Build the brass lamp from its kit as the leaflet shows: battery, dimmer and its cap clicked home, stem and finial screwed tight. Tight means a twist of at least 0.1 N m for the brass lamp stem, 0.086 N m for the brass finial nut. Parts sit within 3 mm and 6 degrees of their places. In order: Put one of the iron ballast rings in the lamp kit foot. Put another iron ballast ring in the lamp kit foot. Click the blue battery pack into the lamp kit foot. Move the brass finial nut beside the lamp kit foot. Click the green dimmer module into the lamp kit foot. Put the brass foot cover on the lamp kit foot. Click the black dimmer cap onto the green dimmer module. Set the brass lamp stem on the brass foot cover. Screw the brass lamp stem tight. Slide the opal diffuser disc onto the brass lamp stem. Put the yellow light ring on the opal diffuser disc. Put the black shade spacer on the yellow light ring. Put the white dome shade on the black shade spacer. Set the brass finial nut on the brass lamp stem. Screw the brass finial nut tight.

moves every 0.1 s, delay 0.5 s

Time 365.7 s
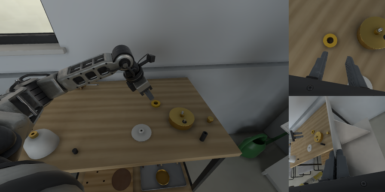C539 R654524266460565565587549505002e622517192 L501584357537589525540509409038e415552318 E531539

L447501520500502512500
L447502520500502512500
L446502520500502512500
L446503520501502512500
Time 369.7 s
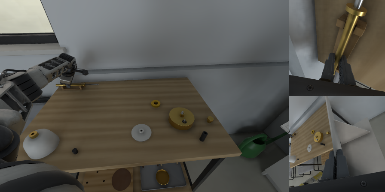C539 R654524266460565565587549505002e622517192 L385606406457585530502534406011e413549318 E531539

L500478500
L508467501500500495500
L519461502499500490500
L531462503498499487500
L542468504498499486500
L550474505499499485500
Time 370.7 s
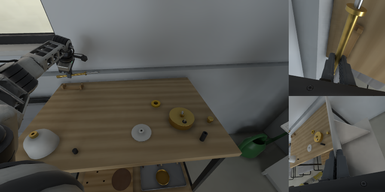C539 R654524266460565565587549505002e622517191 L397586407472592528508531405011e414543320 E531539

L557487504500499485500
L557487502500499485500
L557487499500499485500
L556487495500499485500
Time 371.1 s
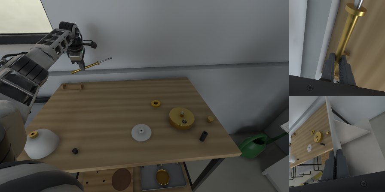C539 R654524266460565565587549505002e622517191 L417579409490596526515527405011e419541324 E531539

L556488490500499485500
L555488485500499485500
L552489480501499485500
L549489474501499485500
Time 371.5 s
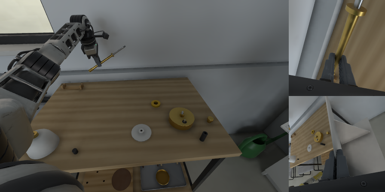C539 R654524266460565565587549505002e622517191 L441573411510596525523522405011e427540328 E531539

L546490468501499485500
L542490463501499485500
L538491459501499484500
L534492456501499484500
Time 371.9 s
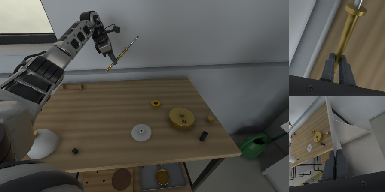C539 R654524266460565565587549505002e622517191 L468567404532591526529517406011e427545327 E531539

L530493453502500485500
L527494451502500485500e474508479
L526494451502499485500
L525494451502499485500
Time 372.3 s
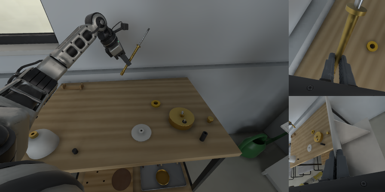C539 R654524266459565565587549505002e622517191 L484564392548583528534512407011e422550324 E531539

L525493451503499485500
L524493451503499486500
L523494453503500486500
L520494458502500488500
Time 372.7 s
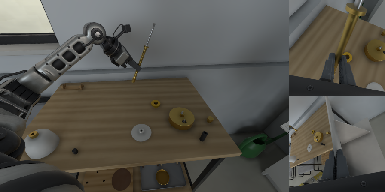C539 R654524266459565565587549505002e622517192 L499561369567568532538506408011e409554313 E531539

L517495465502500490500
L511496478501500493500
hold
hold
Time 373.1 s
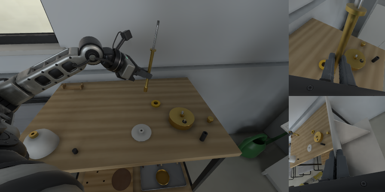C539 R654524266460565565587549505002e622517192 L509558349578551535540502408011e401553306 E531539

hold
hold
B500500503
B500500508
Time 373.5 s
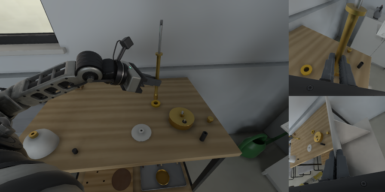C539 R654524266460565565587549505002e622517192 L514556339583542536540499408011e401557305 E531539

B500500515
L500500500 B500500522
R499499501 L499500500 B500500529
B500500535
B500500542
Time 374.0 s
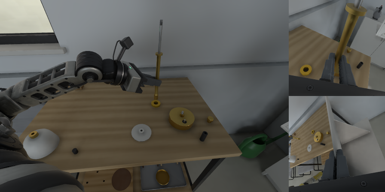C539 R654524266460565565587549505002e622517192 L514556339583542536540499408011e401557305 E531539

B500500548
B500500554
R500499501 B500500559
L499500500 B500500563
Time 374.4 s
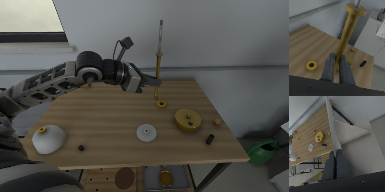C539 R654524266460565565587549505002e622517193 L513556339583542536540499408011e400557303 E531539

B500500568
B500500572
R499499500 L500500500501499500500 B500500576
B500500579
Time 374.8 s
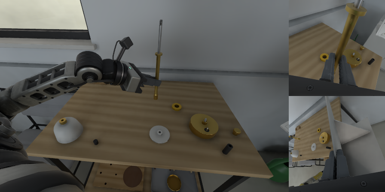C539 R654524266459565565587549506002e622517192 L513556339583542536540499408011e401557304 E531539

L499500500500500500500 B500500582
B500500584
B500500586
B500500586
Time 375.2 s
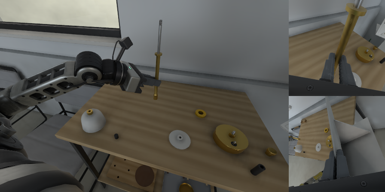C539 R654524266459565565587549506002e623517196 L513556339583542536540500408011e398557301 E531539

B500500586
B500500586
B500500586
B500500585
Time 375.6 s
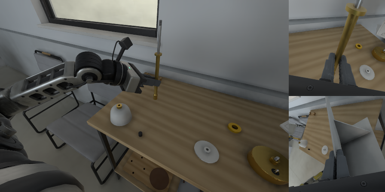C539 R654524266459565565587549506002e622517192 L513557339583542537541500409011e400556304 E531539

B500500582
B500500580
B500500577
B500500574
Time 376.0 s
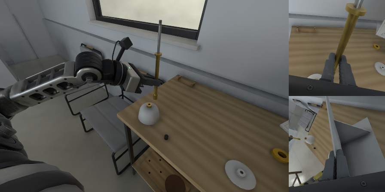C539 R654524266459565565587549506002e623517196 L513557339583542537541500409011e398557301 E531539

B500500569
B500500565
L501499500 B500500560
R500499499 B500500555
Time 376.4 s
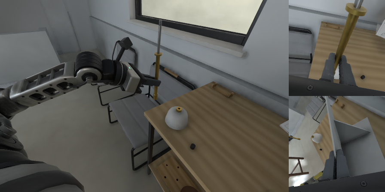C539 R654524266459565565587549506002e622517192 L513557339583542537541500409011e400557304 E531539

B500500549
L500500499 B500500543
R500499499 B500500537
B500500531
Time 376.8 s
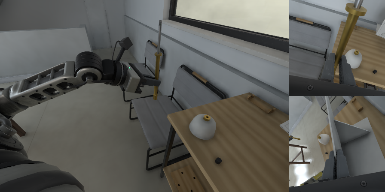C539 R654524266459565565587549506002e623517195 L513556339583542537541500409011e399557302 E531539

R500499498 B500500524
B500500517
R500499498 L501500500 B500500510
hold
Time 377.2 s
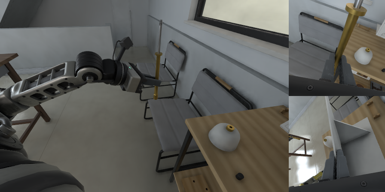C539 R654524266459565565587549506002e622517192 L513556339583542537541500409011e401557304 E531539

hold
hold
hold
hold
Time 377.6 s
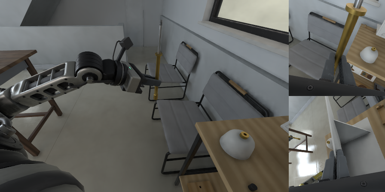C539 R654524266460565565587549505002e622517192 L513556339583542537541500409011e401557304 E531539

E491500
E472499
E444499
E413499
